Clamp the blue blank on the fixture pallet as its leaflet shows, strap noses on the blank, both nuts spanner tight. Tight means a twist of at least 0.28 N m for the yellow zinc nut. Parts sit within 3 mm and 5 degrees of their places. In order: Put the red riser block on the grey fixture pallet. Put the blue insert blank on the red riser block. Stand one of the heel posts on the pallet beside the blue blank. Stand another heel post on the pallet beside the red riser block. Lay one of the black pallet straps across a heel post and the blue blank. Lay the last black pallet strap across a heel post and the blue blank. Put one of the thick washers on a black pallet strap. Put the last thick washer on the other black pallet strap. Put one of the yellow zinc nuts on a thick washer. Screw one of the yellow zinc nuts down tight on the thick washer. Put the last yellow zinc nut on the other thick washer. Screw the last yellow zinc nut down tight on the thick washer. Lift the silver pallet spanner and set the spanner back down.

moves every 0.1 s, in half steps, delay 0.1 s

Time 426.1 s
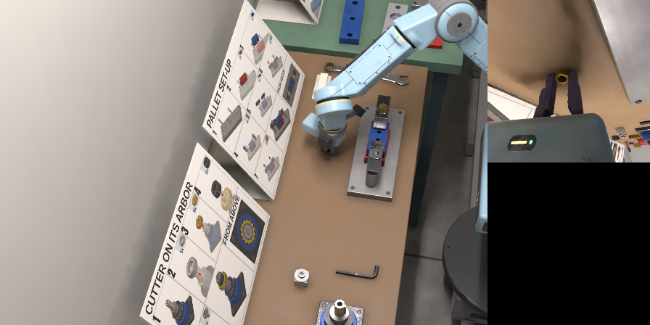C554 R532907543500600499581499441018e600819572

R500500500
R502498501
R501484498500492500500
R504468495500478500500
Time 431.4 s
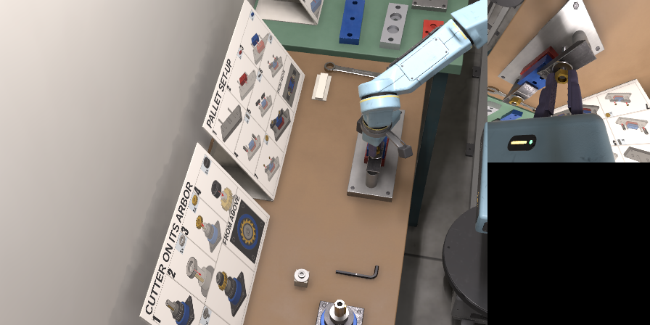C554 R556881523500600499433499426018e625801556

R495500509500610500500e505498488
R498500509500608500500
R499500510500602500500
R502500510500604500500
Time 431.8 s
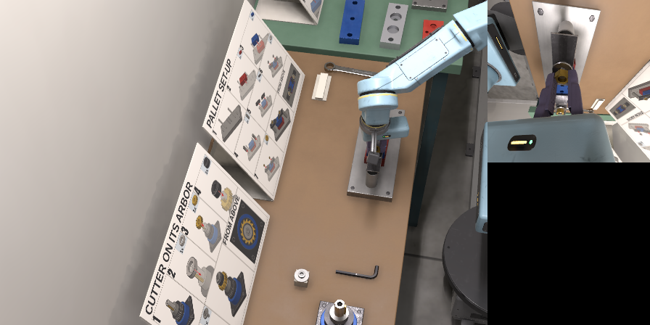C554 R555881525500600499400500498018e626800553

R504500508500604500500
R504500508500600500500
R505500507500602500500
R506500505500600500500
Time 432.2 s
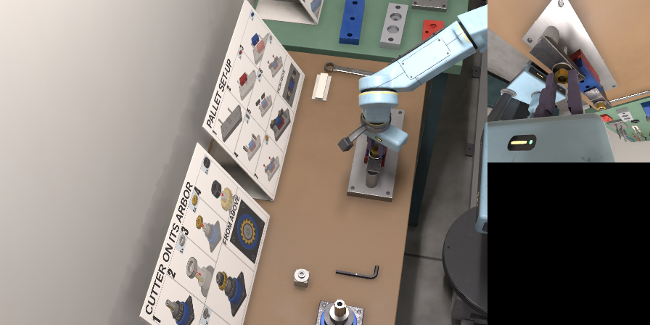C554 R556881527500600499428500570018e628800550

R506498505500584500500
R505498504500562500500
R503498503500534500500
hold
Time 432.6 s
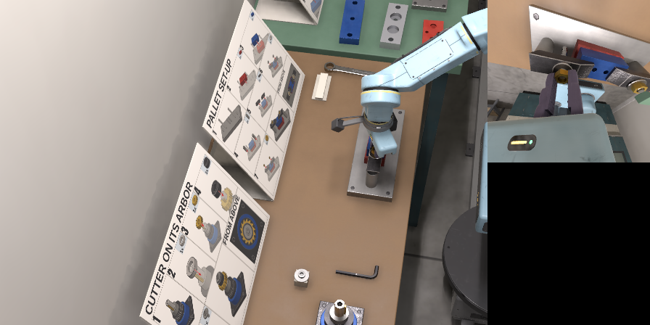C554 R557881527500600500477500597018e630799548

hold
R497498503500474500514
R495498506500448500511
R492500501500422500500
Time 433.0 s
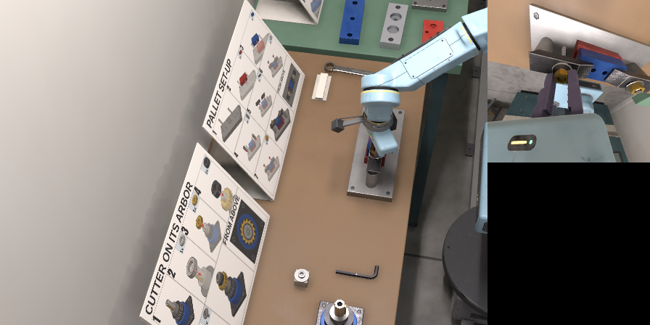C554 R557881528500600500466500594025e630799548

R490502494500404500500
R491500492501398498500
R493500489501396498500
R495500488500396500500e487504515
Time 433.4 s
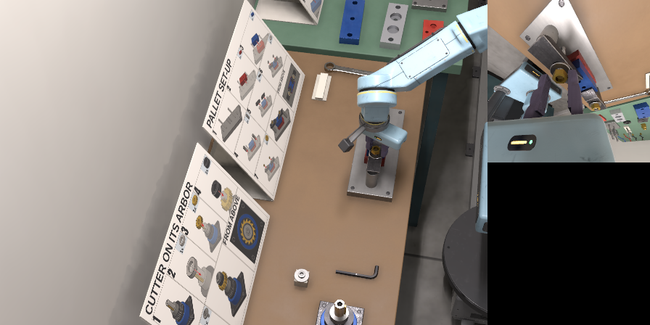C554 R555881527500600500413500548029e628800550

R497500487500394500500
R500500487500390500500
R503502487500392500500
R506500490500392500500
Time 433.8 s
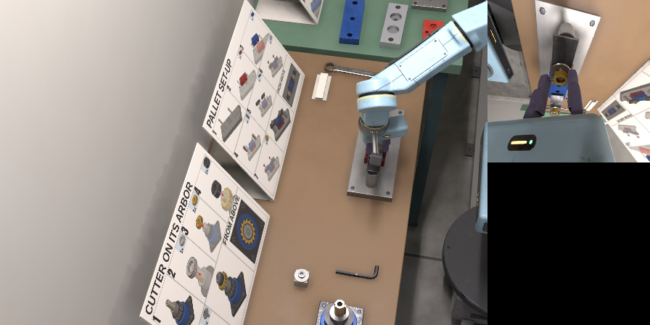C554 R555881524500600500405499469029e626801553

R508500491500394500500
R509500489501392498500
R511502493501394498500
R511500496500396500500
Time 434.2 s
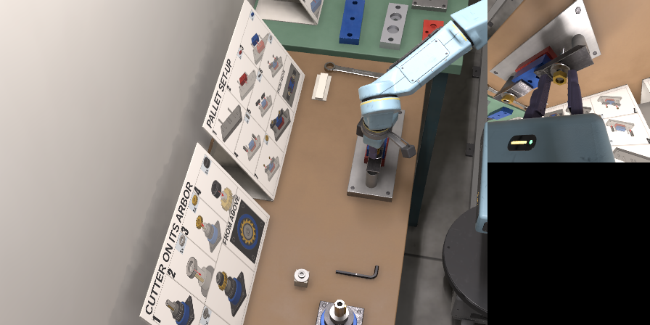C554 R556881521500600500458500409029e625801555

R513500500500398500500e503498521
R513500500500398500500e502500523
R510500503500396500500e502500520
R512500505500396500500e503498518
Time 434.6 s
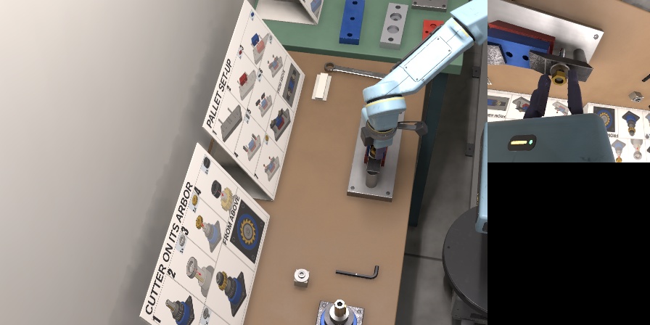C554 R559881522500600500535500406029e625801559

R511502509500396500500e502498520
R508500509500398500500e500500521
R505500509500398500500
R504500511501396498500
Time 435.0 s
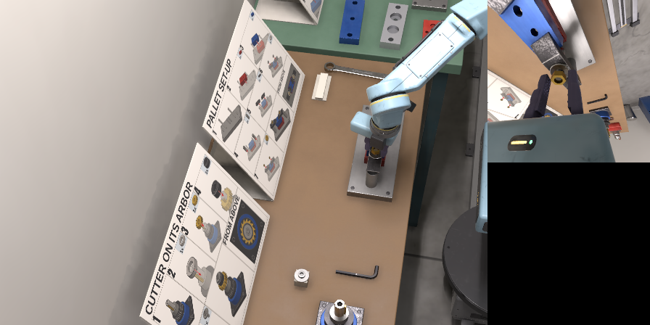C554 R561881523499600500592500460029e626800564

R503500513501398498500
R498502512500398500500
R495502512498400499500
R492500506498418499500
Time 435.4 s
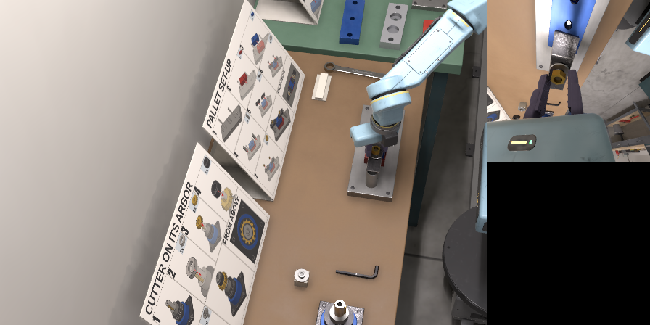C554 R561881526499600500593500537029e625801569

R492500501500448500471
R495500496500496500500
R500500494500542500500e501500493
R502500494500576500500
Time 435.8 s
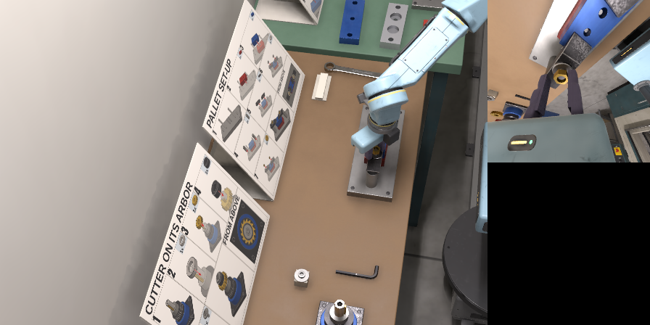C554 R560881526500600500583500556029e622803572

R502500491500596500500
R501498490500604503500
R499498492500606503500
R498498493500604500500
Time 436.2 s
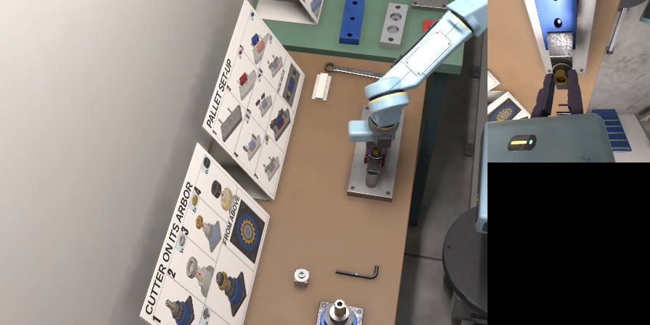C554 R560881524499600500599501488021e624801567

R498498493500604500500
R497498495500602500500
R495498496500606500500
R494498498500606500500
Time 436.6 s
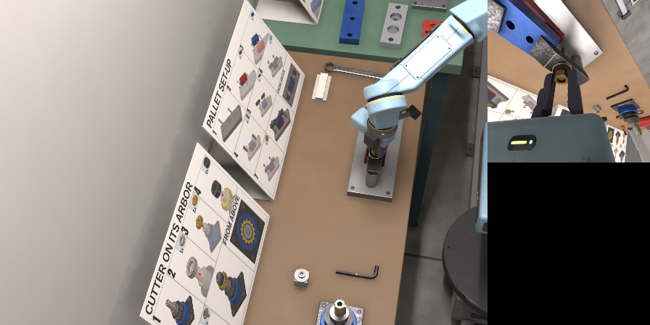C554 R559882523500600499561500421020e625801562

R496498499500604500500
R494498500500606500500
R496498502500602500500
R496498505500604500500
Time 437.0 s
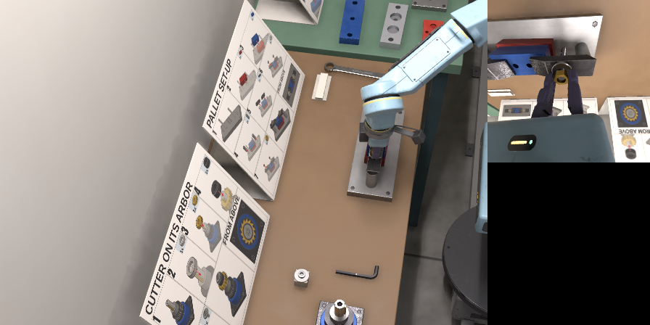C554 R557882522499600500487499401020e626801557

R498498506500604500500e501500493
R499496507500604500500
R499496507498606499500
R502496507498606499500
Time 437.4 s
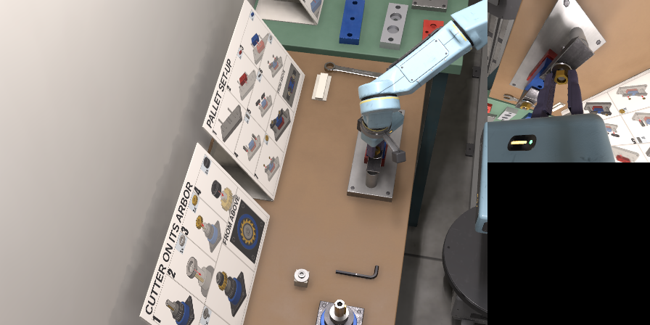C554 R555882523499600500420499440020e626801555

R504496508498604499500
R505496507500602500500
R506496508500604500500
R508496506498604499500
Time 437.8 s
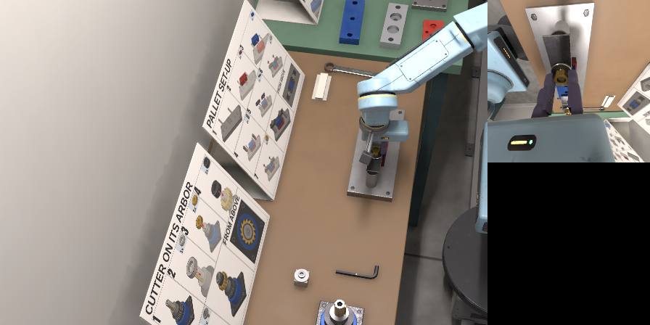C554 R555882525499600500401499515020e627800552

R509496505498604499500
R510496503499604502500
R510496503499602502500
R510496501498586499500
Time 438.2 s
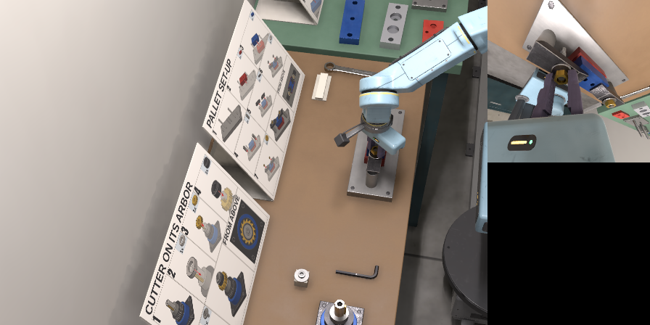C554 R556882527499600500441499581020e629800549

R508496499498564499500
R504496498500536500500
hold
R503496497499502502500
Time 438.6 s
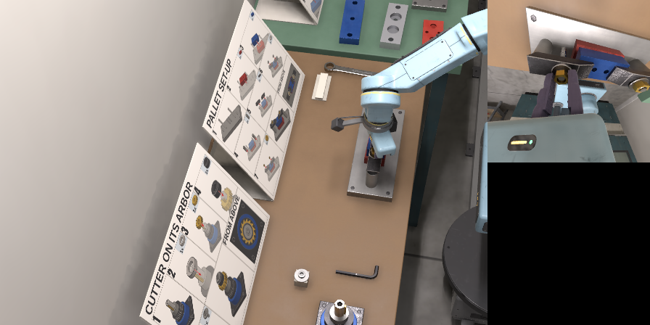C554 R557882527500600501478499598020e630799548

hold
hold
R499496502498474499514
R495496503498446499508
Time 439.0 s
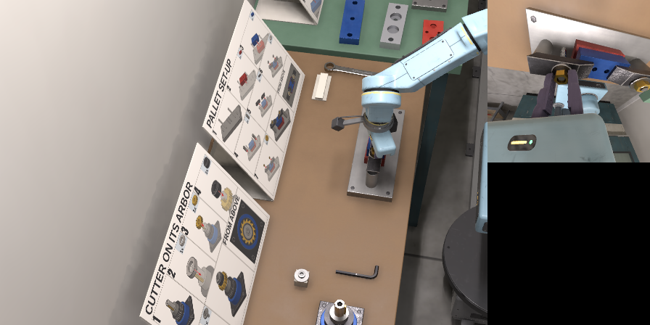C554 R557882527499600500476500597021e630799548

R492498501500424500500
R490502497500406500500
R491500492501396498500
R492500491501396498500e484504516
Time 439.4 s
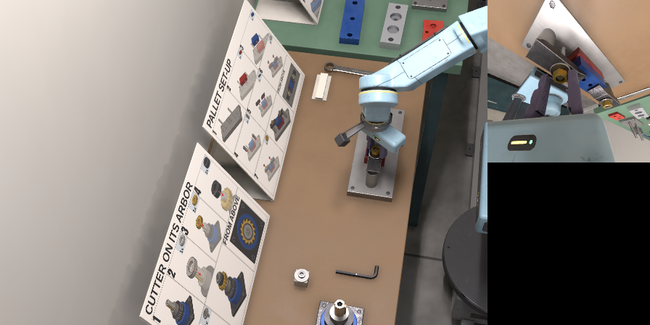C554 R555882527499600500424500565029e629800550

R495500488500396500500
R497500487500394500500
R502500486501392498500
R503502487501390498500
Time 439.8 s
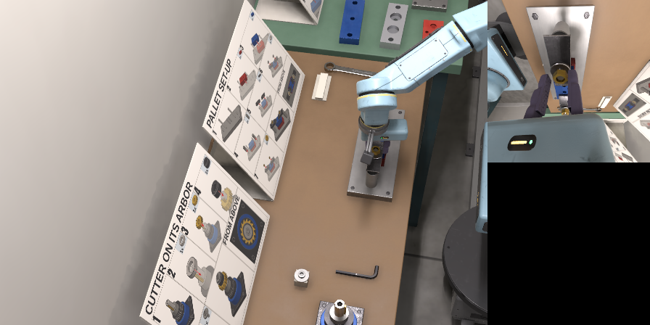C554 R555881524500600500401499489029e626800552

R503502490500392500500
R508500491500394500500
R509500492500392500500
R511500493500394500500
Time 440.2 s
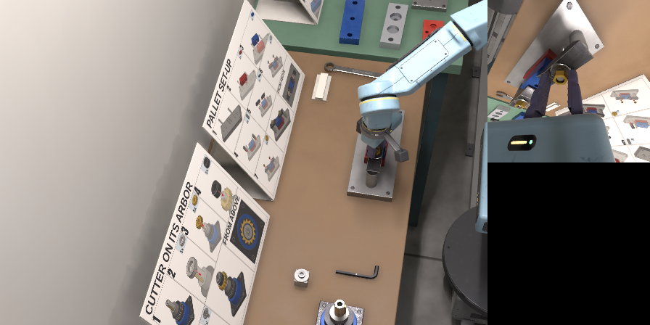C554 R556882522499600500441499419029e625801555

R512500495500398500500e500500518
R513500497501398498500e500500521
R512500502501398498500
R512500505500396500500
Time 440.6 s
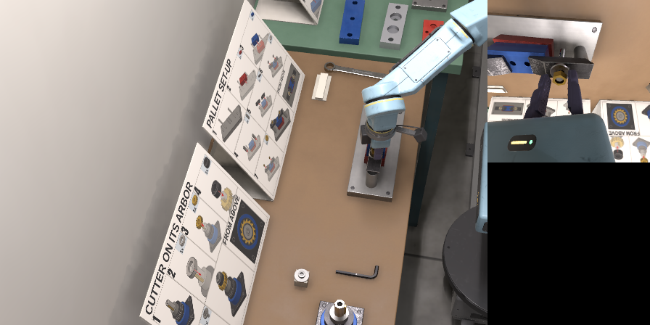C554 R558882521500600500516500401029e625801558

R512500505500398500500
R509500508500398500500
R508500509500396500500
R507500511500396500500
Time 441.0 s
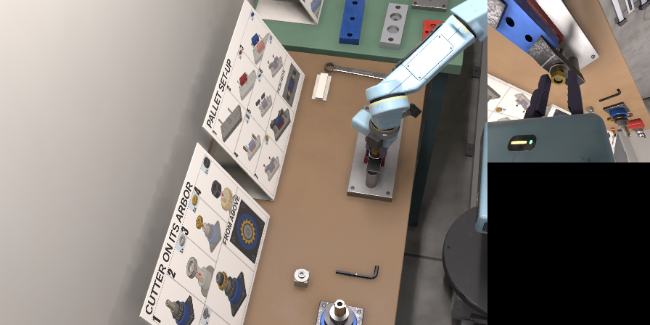C554 R561882523500600500582500442029e626800562

R504502511500396500500e494504529
R500502513500398500500e491506532
R500500513501398498500e490508528
R497500510501402498500
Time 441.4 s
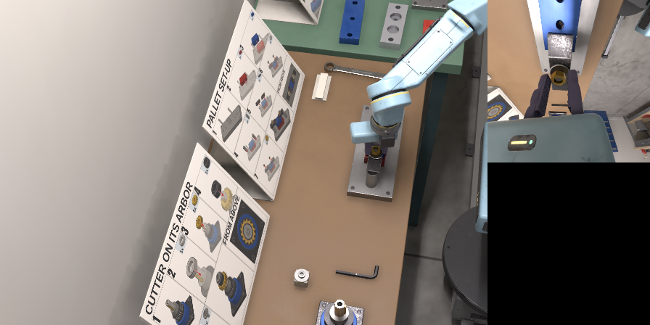C554 R561882526499600500598501518029e625801568

R492500506500420500500
R490500502500446500471
R495500496500494500500
R500500494500542500500
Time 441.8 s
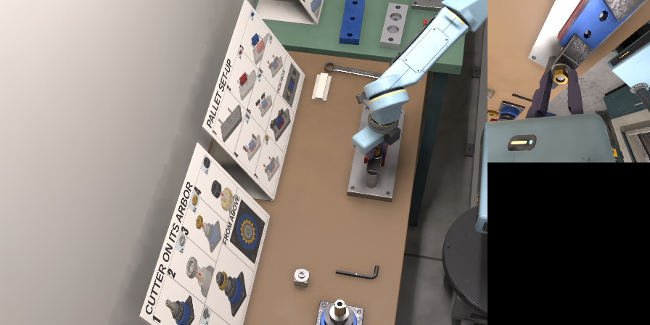C554 R560881527499600500577501563022e622803572

R501500493500578500500
R502500491499596502500
R501500493499604502500
R499500492500604500500
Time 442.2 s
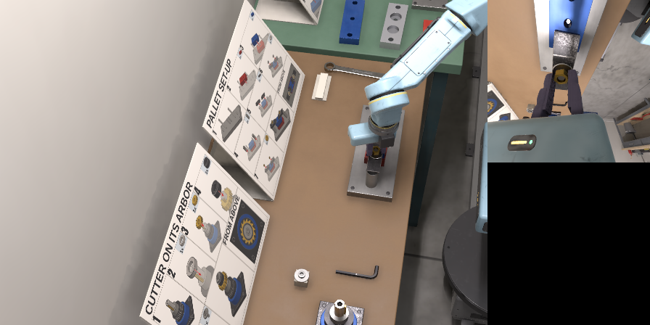C554 R560882525499600500600501508021e624802568

R498500493500604500500
R497500495500606500500
R495500496500602500500
R497498497502604501500
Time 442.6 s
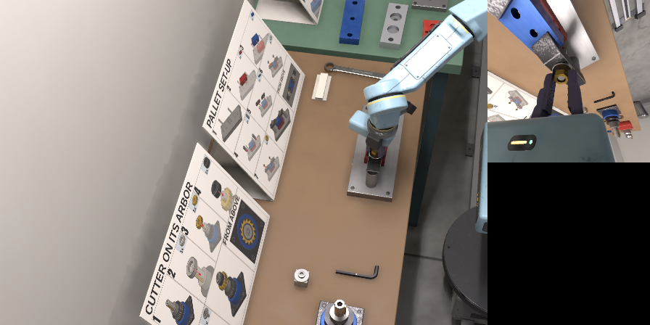C554 R559882523500600500575500434021e625801563

R496498499500604500500
R496498499500606500500
R496498502500604500500e499500489
R497498503500604500500
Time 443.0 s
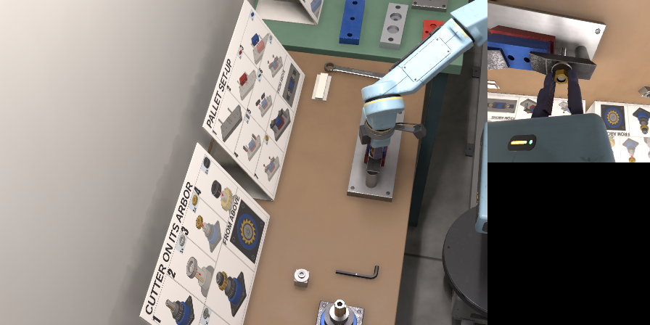C554 R557882522499600500506500400021e626800558

R496498505500604500500
R499498504498602499500
R499498507498604499500
R502498507498606499500
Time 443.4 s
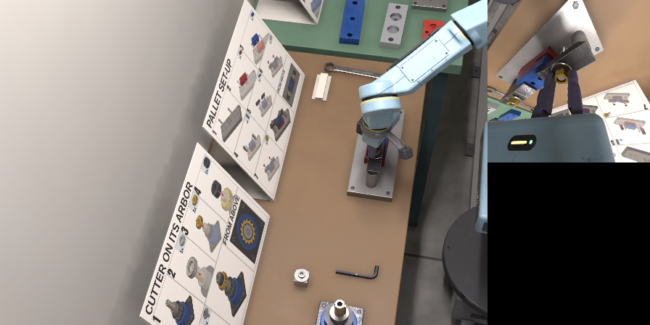C554 R556882523499600500433499425020e626800556

R502498507498604499500
R505498507498604499500
R505498507498604499500
R508498506498602499500
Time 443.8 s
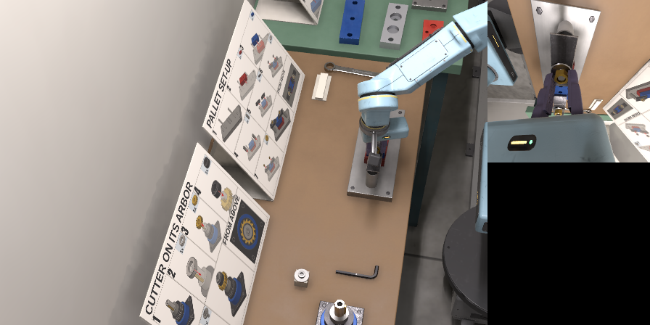C554 R555882525499600500400499496020e626800552

R508498506500602500500
R509498505500604500500
R510498503499604502500
R509496502499600502500
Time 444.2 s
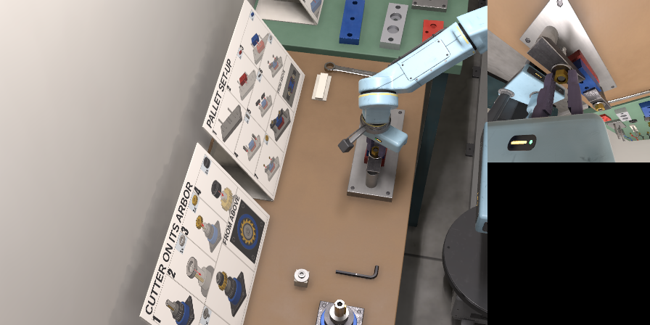C554 R556882527499600500427499568020e628800550

R510496501498586499500
R507496498498566499500
R504496498499536502500
hold
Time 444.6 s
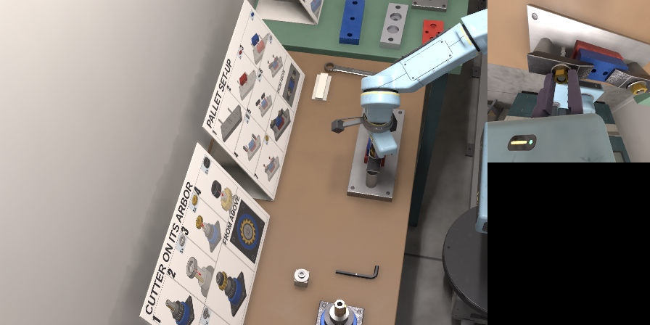C554 R557882527500600500477500597020e630799548

hold
R497496500500474500515e495500512
R495496503500448500508
R492498501498422499500
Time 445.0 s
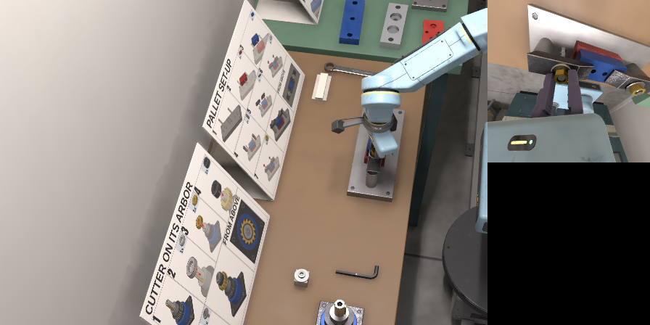C554 R557882528499600500466499594024e630799548

R490502494501404498500
R491502492501398498500
R492500491500398500500
R495500491500394500500
